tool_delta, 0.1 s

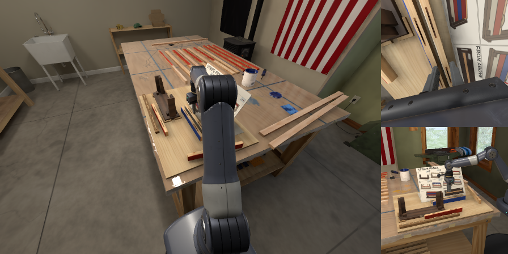R 38 517 659, 1 100 0, 92 0 40, 25. Base. Camera 628, 0 70 71, 100 0 0

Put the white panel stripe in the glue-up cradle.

R517498529500501500500
